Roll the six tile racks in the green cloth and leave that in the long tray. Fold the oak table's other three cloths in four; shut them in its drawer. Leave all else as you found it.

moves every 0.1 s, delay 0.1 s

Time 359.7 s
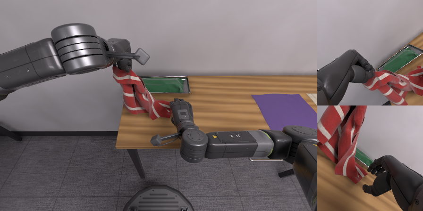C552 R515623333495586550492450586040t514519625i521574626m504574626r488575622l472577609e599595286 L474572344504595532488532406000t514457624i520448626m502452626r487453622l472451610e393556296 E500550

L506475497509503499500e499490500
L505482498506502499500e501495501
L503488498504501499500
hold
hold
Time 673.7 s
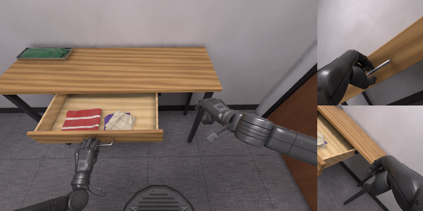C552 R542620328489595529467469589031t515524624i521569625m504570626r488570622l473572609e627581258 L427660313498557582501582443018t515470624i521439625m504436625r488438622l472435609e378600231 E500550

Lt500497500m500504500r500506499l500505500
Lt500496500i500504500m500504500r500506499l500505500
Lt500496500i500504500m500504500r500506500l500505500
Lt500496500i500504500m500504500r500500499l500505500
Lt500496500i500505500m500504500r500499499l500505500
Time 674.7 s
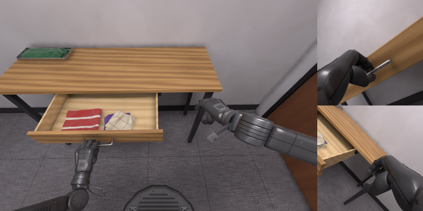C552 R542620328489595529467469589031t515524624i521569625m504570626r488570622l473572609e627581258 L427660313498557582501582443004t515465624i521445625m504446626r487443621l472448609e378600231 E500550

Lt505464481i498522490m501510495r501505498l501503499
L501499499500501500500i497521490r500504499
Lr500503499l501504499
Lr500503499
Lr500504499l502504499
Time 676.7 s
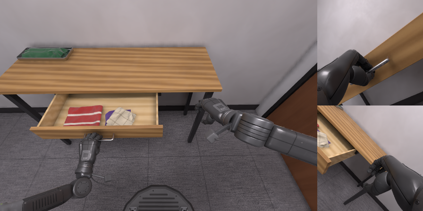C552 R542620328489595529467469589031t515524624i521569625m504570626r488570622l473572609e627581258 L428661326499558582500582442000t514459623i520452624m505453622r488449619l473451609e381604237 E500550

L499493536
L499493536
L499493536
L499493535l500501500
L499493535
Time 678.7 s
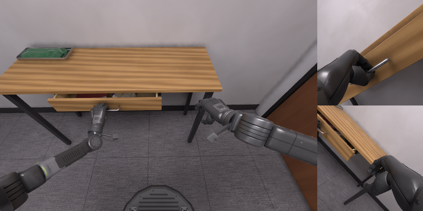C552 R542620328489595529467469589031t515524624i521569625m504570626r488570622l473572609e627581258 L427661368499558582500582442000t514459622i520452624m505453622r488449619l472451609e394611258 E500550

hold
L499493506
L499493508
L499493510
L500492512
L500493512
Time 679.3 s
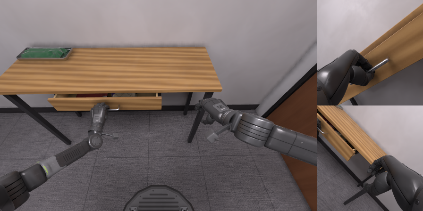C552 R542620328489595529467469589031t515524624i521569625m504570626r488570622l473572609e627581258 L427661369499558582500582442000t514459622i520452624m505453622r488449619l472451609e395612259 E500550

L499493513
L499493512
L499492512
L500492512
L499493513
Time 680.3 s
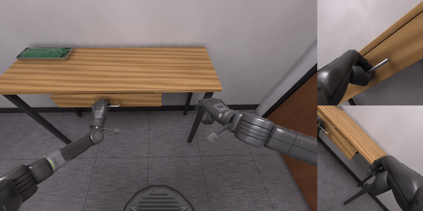C552 R542620328489595529467469589031t515524624i521569625m504570626r488570622l473572609e627581258 L427661375499558582500582442000t514459622i520452624m505453622r488449619l472451609e398612263 E500550

L499493512
L500492511
L500492511
L499492512
L499492511
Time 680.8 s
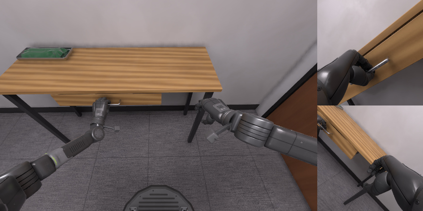C552 R542620328489595529467469589031t515524624i521569625m504570626r488570622l473572609e627581258 L426661379499558582500582442000t514459622i520452624m505453622r488449619l472451609e400612265 E500550

L500492510
L500492510
L499491510
L500499499500500500500
hold
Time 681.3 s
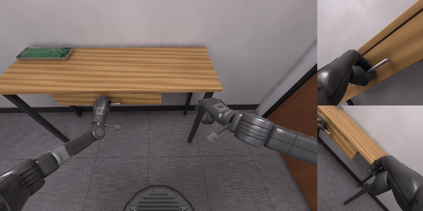C552 R542620328489595529467469589031t515524624i521569625m504570626r488570622l473572609e627581258 L426662380499558582500582442000t514459622i520452624m505454621r488449619l473452609e401612267 E500550

hold
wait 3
Lt506469483
L500496499t505479490i500509496m500497501r500494502l498494502
L500495498t502506501i501486502m499482504r499481503l498483503
L500495498t501530503i501470503m499470504r499470502l499468501
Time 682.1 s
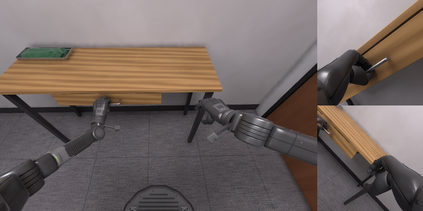C552 R542620328489595529467469589031t515524624i521569625m504570626r488570622l473572609e627581258 L426662379499558582500582442000t515458622i521448625m505449622r488442621l471445611e400612266 E500550

L501495497t501537502i501468501m500465503l500472500
L500495500i500471500m500467502r500479501l501482498
L499495504t500512499i500472498m500473500r501484500l502489498
L499495505i499475497m500475499r501483499
L499494506i500476497m500477499r500484498
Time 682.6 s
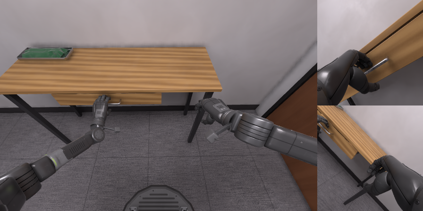C552 R542620328489595529467469589031t515524624i521569625m504570626r488570622l473572609e627581259 L427662377499558582500582442056t515493624i521423625m504421623r488418621l472413610e399613265 E500550

L499493506i500478498m500479500r500486499
L499493506i500480498m500481501r499488499
L499493506i500481499r499491500
L499492504m499485502r499493500
L499490502r499496500
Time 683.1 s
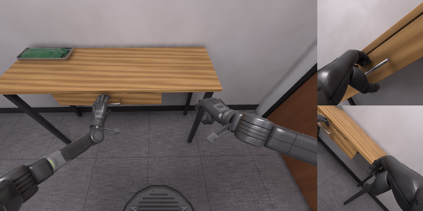C552 R542620329489595529467469589031t515524624i521569625m504570626r488570622l473572609e627581259 L427661375499558582500582442067t515493624i520412624m504410624r488407621l473411609e398612263 E500550

L499488498i501486499m499489501r500498500
L499488493i501488499m500491501r500504501
L499486485i501492500m500494501r500508501
L499486476i500500501m500499501r500508501
L498484468i500510501m500509500e476488477
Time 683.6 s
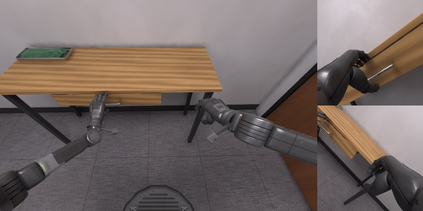C552 R542620328489595529467469589031t515524624i521569625m504570626r488570622l473572609e627581258 L426655370499557582501582443078t515493624i521399624m504400626r487410621l473411609e393611258 E500550

L497482464i500513501m500512499e475485476
L496480463i500510500m500510499e475482476
L496481463i500505500
L497482468
L498485472
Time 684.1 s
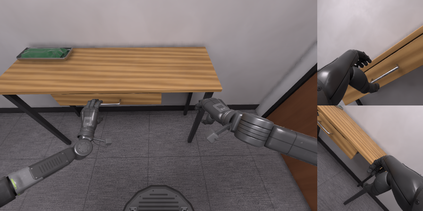C552 R542620328489595529467469589031t515524624i521569625m504570626r488570622l473572609e627581258 L425645352499558581500581442065t515493624i521413625m504413625r487413622l473411609e380602245 E500550

L498488480
L499493487
L499496494
hold
hold
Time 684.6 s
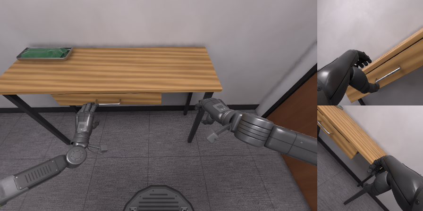C552 R542620328489595529467469589031t515524624i521569625m504570626r488570622l473572609e627581258 L424642346499558581500581442065t515493624i521413625m504413625r487413622l473411609e377598241 E500550

hold
hold
hold
hold
hold
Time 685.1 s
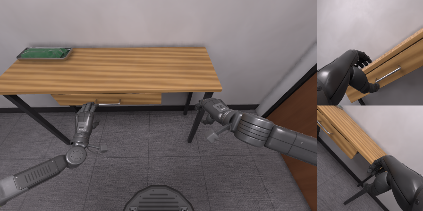C552 R542620328489595529467469589031t515524624i521569625m504570626r488570622l473572609e627581258 L424642346499558581500581442065t515493624i521413625m504413625r487413622l473411609e377598241 E500550

hold
hold
hold
hold
hold
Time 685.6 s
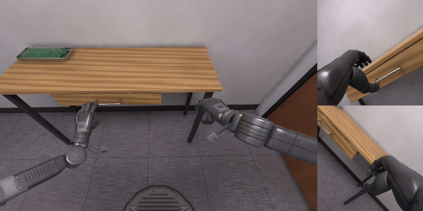C552 R542620328489595529467469589031t515524624i521569625m504570626r488570622l473572609e627581258 L424642346499558581500581442065t515493624i521413625m504413625r487413622l473411609e377598241 E500550

done
